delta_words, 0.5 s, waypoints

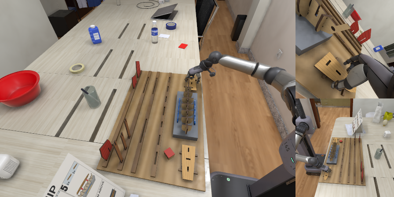R 250 669 770, 0 100 0, -97 0 25, 40, tips 13 4 105, 14 76 106, 5 37 74, -8 34 55. Base. Camera 711, -4 73 69, 100 5 0

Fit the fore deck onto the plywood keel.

R right 0 open 41t500486498i506513499m501553531r500500500
